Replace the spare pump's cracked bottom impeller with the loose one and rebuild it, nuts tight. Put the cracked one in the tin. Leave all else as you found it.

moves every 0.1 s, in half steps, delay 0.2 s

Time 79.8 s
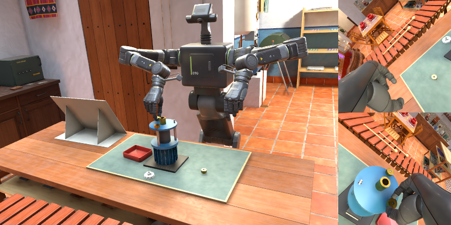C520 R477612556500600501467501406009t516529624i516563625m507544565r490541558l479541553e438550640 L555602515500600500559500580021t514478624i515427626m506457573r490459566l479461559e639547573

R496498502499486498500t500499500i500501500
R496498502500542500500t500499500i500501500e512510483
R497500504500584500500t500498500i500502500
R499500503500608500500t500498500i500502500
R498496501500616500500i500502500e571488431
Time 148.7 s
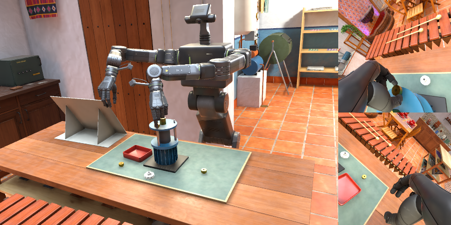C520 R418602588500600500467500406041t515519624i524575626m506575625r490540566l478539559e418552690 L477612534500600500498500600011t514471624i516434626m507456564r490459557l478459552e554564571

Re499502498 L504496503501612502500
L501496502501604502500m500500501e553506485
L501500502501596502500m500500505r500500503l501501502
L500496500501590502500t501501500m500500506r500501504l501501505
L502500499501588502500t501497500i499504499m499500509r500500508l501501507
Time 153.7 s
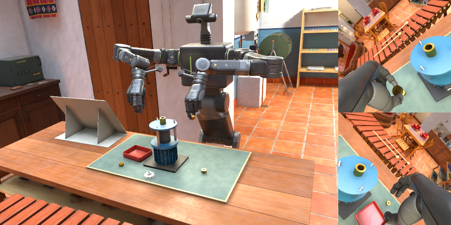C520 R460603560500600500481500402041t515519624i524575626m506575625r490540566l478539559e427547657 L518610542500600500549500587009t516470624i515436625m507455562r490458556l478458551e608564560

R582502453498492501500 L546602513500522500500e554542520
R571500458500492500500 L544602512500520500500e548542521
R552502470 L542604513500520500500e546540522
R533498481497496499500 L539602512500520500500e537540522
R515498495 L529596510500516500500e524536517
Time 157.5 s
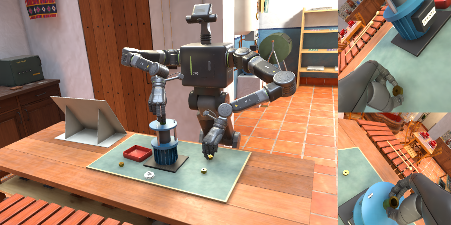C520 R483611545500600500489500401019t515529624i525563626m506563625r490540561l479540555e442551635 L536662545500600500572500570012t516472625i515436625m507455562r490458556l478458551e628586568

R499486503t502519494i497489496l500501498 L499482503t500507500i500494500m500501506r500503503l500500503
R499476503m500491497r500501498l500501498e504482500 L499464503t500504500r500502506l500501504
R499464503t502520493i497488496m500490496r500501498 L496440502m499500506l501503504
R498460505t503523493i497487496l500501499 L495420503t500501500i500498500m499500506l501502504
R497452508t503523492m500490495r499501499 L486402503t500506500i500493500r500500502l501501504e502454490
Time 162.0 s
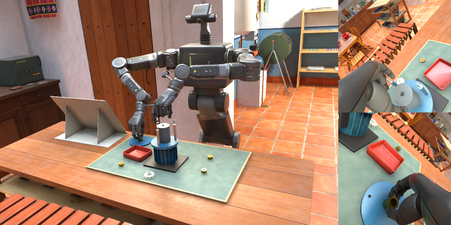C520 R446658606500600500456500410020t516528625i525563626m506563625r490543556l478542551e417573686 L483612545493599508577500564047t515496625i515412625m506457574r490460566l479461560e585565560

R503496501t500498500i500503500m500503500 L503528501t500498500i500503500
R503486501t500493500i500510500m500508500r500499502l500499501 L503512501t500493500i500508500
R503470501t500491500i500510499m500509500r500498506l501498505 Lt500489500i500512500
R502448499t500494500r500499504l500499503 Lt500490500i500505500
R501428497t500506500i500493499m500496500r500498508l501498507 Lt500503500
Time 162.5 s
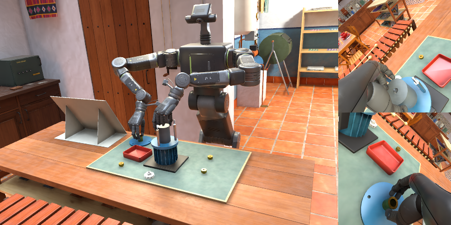C520 R446657606500600500456500410032t515523625i524570626m506570625r490543557l478541552e417572686 L483620545493599508577500564040t516492625i515417625m506457574r490460566l479461560e585570560

R496414484500498500500t500514500i500488500m500488500e497456508 L504498500t500499500i500504500
R496412469500496500500t500514500i500488500m500488500 Lt500494499i501510499m500500498r500499498l500500498e500494500
R492410453500494500500t500504499i499499500m500499499 Lt500489499i501512499m500500497r500500497l501500497
R488410444500494500500t500507498i499497499m500497499r500500499l500500499 L503494501t500489499m500500497
R487412442500494500500t499500500i500499500m500499500r500500501l501500500 L503486501t500487499i500512498m500500497r500500497l501499497
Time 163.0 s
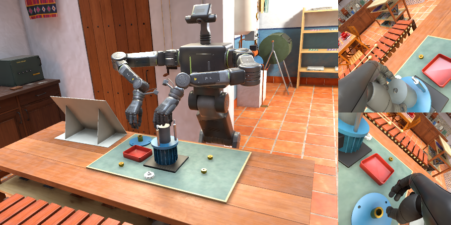C520 R445638602500600500458500409016t515531625i524563625m506563625r490540566l479539559e417564688 L483620545493599508577500564036t515490624i515421625m506457573r490460565l479461559e585570560

R488410444500494500500t500503500i500497500m500496500r500501500 L503466501m500500497r500500497
R488410444500492500500t500506498i500496499m500496499r500501498l500501498 L504446503m500500497l500500498
R489412445500492500500t500501500i500499500m500499500r501500500l500500501 L504432503m500500497r500500497l500500498
R489418450500494500500t500500501r500500501l500500501 L511428499
R491428455500496500500t500502500i500499500m500499500r500500499l501500500e514468469 L521432494i502512499m500500497r500499497l500499498
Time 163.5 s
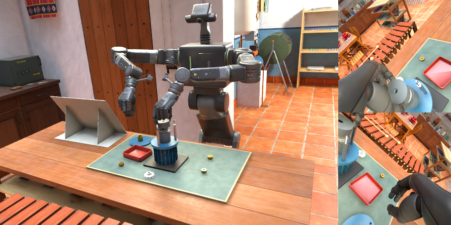C520 R441616587501600500464500407008t515537623i523560625m506560624r490541565l479539558e418554682 L483612545493599508577500564035t515489624i514422625m506457568r490460560l479460555e585567560

R492446466499496503500t500498500i500501500m500500501r500500501l501500500e513472476 L551444481502496499500e542470495
R497464477t500498500i500499500l500500501 L579456470500494500500e566474498
R502478490l500500501 L598476463500494500500m500499498r499499499l500499499
R504490498500500500500 L598504463500494500500
L579546470
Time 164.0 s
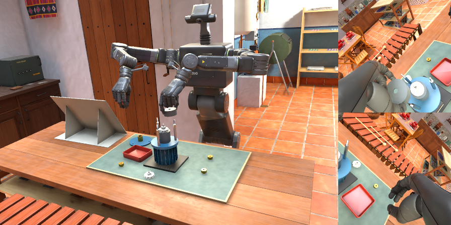C520 R438602578500600500467500406011t515534624i524560625m506560626r490540566l479539560e420547676 L494598540493599507575500566035t515489624i515422625m506456565r491459557l479459552e593559559

L555580480m500499499r500499499l500499499
L534604488502498499500
L524610490e518546505
L521610494500498500500e516544505
L523608493e514544506
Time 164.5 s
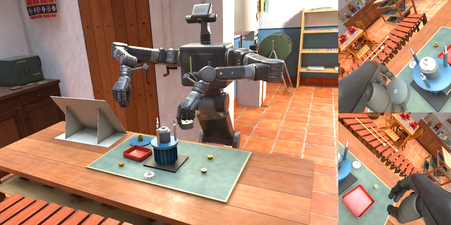C520 R438602577500600500467500406011t515534624i524560625m506560626r490540566l479539560e421546676 L510615533493599508573500568036t515489624i515422625m506455563r490458556l478458551e609567560

L524612495
L521604494498498501500
L516596496
L509584500
L504572500
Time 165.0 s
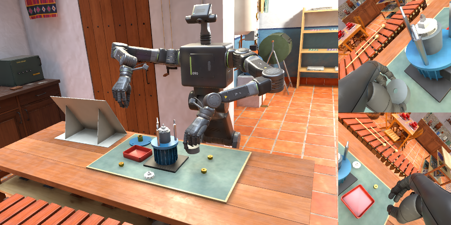C520 R438601577500600500467500406011t515534624i524560625m506560626r490540566l479539560e421547676 L515644531493599508572500569036t515489624i515422625m506455563r490458556l478458551e612579562

L503558501
R501498502 L501540502e490516503
L501526502
L501512502t502487499r500499500
hold
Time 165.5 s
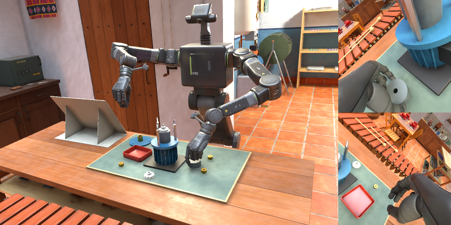C520 R438602577500600500467500406011t515534624i524560625m506560626r490540566l479539560e421547676 L516660530493599508572500569036t515489624i515422625m506455563r490458556l478458551e610588563

L501498502
hold
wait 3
R504498500
hold
hold
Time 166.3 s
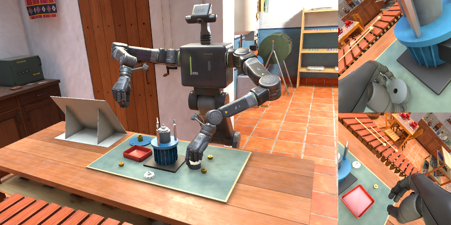C520 R438602577500600500467500406011t515534624i524560625m506560626r490540566l479539560e421547676 L516661530493599507572500569036t516489624i515422625m506455563r490457556l478458551e610589563

hold
Rt500499501i500503501m500499499
Rt500489502i500514503m499493494
Rt500475503i499529503m499482475
Rt500461500i493535500m500483459
Rt501467498i495528497m501492459
Rt501479496i495518495m501500476
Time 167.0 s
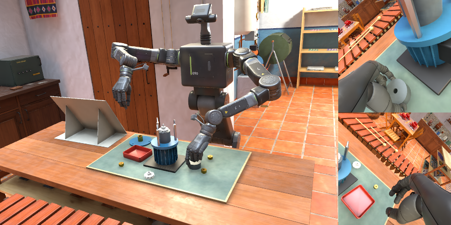C520 R438602577500600500467500406024t515524626i524574628m505551617r490540566l479539560e421547675 L516661530493599507572500569036t516489624i515422625m506455563r490457556l478458551e610589563

Rt500489497i496509497
Rm500501496
hold
Rt500499500
Rt500506502i500498501 Lt500489499i501510499
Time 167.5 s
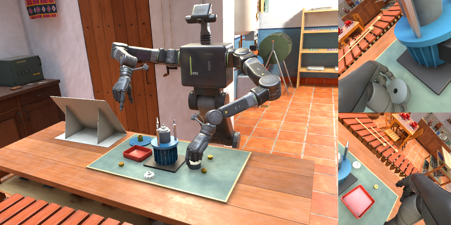C520 R438602577500600500467500406069t515489623i516604624m506543576r490540566l479539560e421547675 L516661530493599507572500569036t516489624i515422625m506455563r490457556l478458551e610589563

R510498497499498498500t500513502i500493502 Lt500496500i500504500
R522500489i500489501 Lt500501500i500499500
R541502475499494498500t500511500i500487501 Lt500501500i500499500
R557502463499492498500t500508499i500489500 Lt500502500i500498500
R572504451500490496500t500509500i500489500 L503488501t500502500i500498500
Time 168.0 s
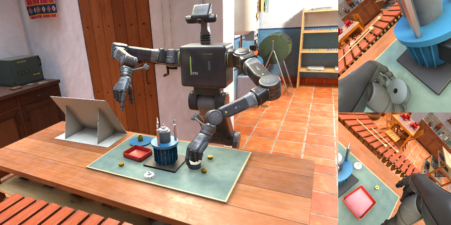C520 R440602576501600500468500405057t515499625i515598626m506544574r490540566l479539560e421547674 L516661530493599507572500569037t516490624i515421626m506455563r490457556l478458551e610589563

R583506446499488494500t500501500i500499500e529496432 L503474501t500504500i500495500m500500501
R586506444497488495500t500505500i500495500m500500499r500500499l500500499e534496429 L503452501t500505500i500492500m500501505r500500503l500500503
R587506446497488495500t500502500i500498500m500500501e537502430 L503436501t500503500m500501506r500503506l501502505
R587508446497488495500m500500501e542506428 L509420500499498498500m500500506r500501504l501503506
R586510444497486495500t500503500i500497500m500500501 L520410499498496496500t499500500m500500506r500503504l500501503
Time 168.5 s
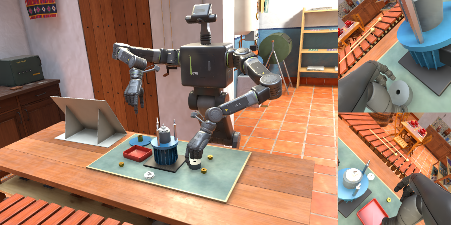C520 R458604563504600500476501403043t515507625i515586626m506544574r490540566l479539560e427546658 L516656530493599507572500570044t516494624i515415626m506455564r490457557l478458551e611586563

R579512448497488495500r500500501 L530406497498492496500m500501505r500502503l500500502
R569512455499490494500t500499500i500499500 L538406495498492496500m500501504r500502503l500500502
R553510467498492496500t500504499i500494499m500500499r500500499 L539404494497490495500r500500502e533452504
R536504478t500499500i500500499r499500500 L539404494496490496500e529448504
R518502491497498499500t500504500i500496500r500500499 L538402497496490496500r500499501l500500501
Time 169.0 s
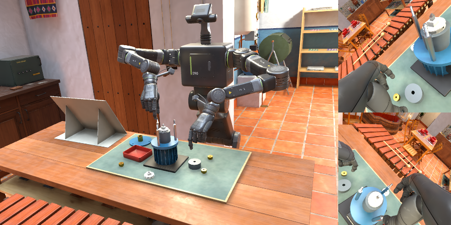C520 R478607548509600500487501401036t515511625i515581626m506544575r490540566l479539559e437549641 L522634529494600505569500573047t515496624i515412626m506456573r490461564l478460557e618576562

Rt499500500i500503500r500500501l500500501 L540404496496492493500r500499501
R499496503t500501500 L536410496497492495500
Re502494499 L531422496497492495500r500500501l501501501
L523440497498494496500
L515458499498496496500
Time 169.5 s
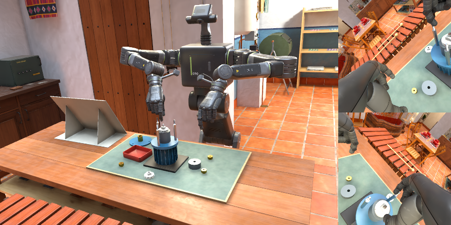C520 R483608545510599499489500401033t515513624i515580625m506544574r490540566l479539560e440550638 L532611526498600501562500578047t515496624i515412626m506456574r490460565l478460559e625565564

L507478501
hold
L499496503
hold
hold
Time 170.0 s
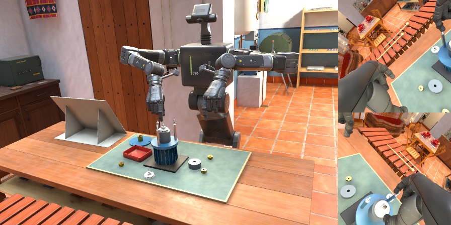C520 R483608545510599499489500401034t515513624i515581625m506544574r490540566l479539560e440550638 L536602525500600500559500580047t515496624i515412626m506456574r490460566l479461560e627561565

hold
hold
R498498505 L496498504
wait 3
R499508503
R502520504
R502536504
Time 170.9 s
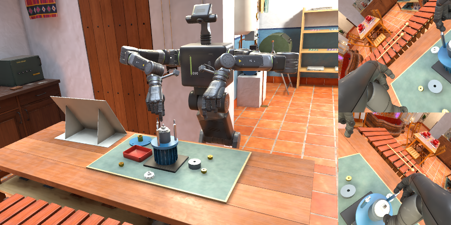C520 R483608545510599499489500401034t515513624i515581625m506544574r490540566l479539560e440550638 L535602526500600500560500580047t515496624i515412626m506456574r490460566l479461560e627561565

R501544502
R499548503
R497542504
R499532503
R499520503t500503500i500497500e503506496
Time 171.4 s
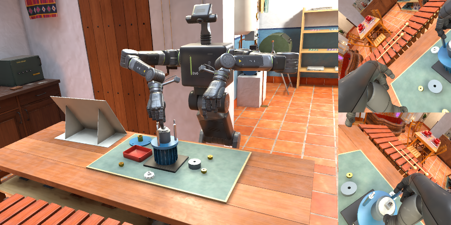C520 R483616545510599499489500401034t515513624i515581625m506544574r490540566l479539560e440555637 L536602526500600500560500580047t515496624i515412626m506456574r490460566l479461560e627561565

R500510504t500508500i500491500
Rt500512500i500488500
Rt500501500i500499500
Rt500505499i500496499m500500499r500500498l500500499
Rt500508498i501491498m500500497r500500497l501500497
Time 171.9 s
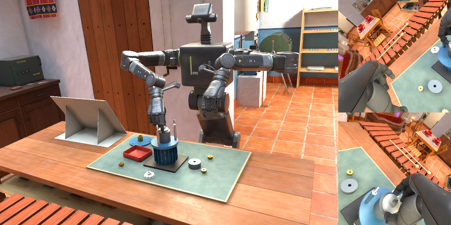C520 R483622545510599499489500401024t515520625i515574625m506544574r490540566l479539560e440557636 L535602526500600500560500580047t515496624i515412626m506456574r490460566l479461560e627561565

R499494503t501512498i501489498
R499482503m500500497r500500497l501500497
R499464503i501489498m500500497r500500497l501500497
R499446503m500500497r500500497
R498432505m500500497r500500497l500500498 L498496505
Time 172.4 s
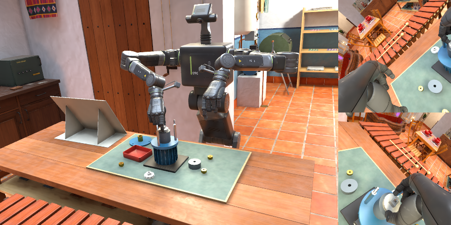C520 R483621545510599499489500401021t515522624i515573625m506544571r490540563l479539557e440556636 L535602526500600500560500580047t515496624i515412626m506456574r490460566l479461560e627561565

R497428513i501490499m500500497r500500497l500500498 L487496509500502500500
R494432528e487462524 L472498512501504502500
R485450559502502499500m500500497r500501498l500501498e472462543 L449502519502506504500
R476468588502504499500 L430504526502508504500
R471486608500506500500 L413504532504510503500
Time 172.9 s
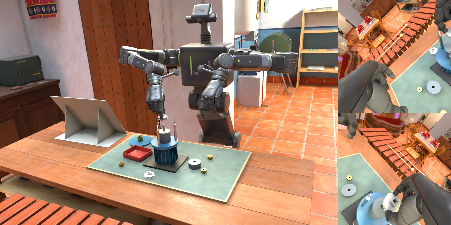C520 R483606547510599498489500401021t515521624i515572625m506544566r491540559l479539553e439549640 L533602527500600500561500580047t515496624i515412626m506456574r490460566l479461560e625561564

R471502613500506500500m500501498r499501499l500501499 L404506536504512503500
R475536599 L400506536503514505500e425500484
R482570576502502499500 L401506535503514505500
R490598552502502499500t500511498r500501499l500501499 L404508532503512505500
R494608537e484554512 L405512534504512504500
